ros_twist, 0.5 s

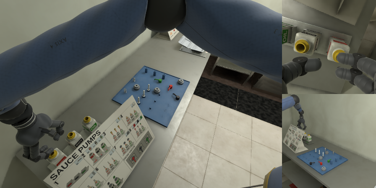R 903 163 177, 2 1 -100, -22 97 0, 26, tips 0 -25 159, 15 23 160, -15 23 160. Base. Camera 479 162 729, 35 -58 -74, -85 -52 1

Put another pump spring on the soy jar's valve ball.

twist: {linear: {x: 0.012, y: -0.274, z: -0.013}, angular: {x: 0.00, y: 0.00, z: 0.00}}
gripper: {position: 0.026}
thumb: {thumb_x: 0.000, thumb_y: 0.000, thumb_z: 0.000}
index: {index_x: 0.000, index_y: 0.000, index_z: 0.000}
middle: {middle_x: 0.000, middle_y: 0.000, middle_z: 0.000}
cmd_vel: {linear: {x: 0.000, y: 0.000}, angular: {z: 0.002}}
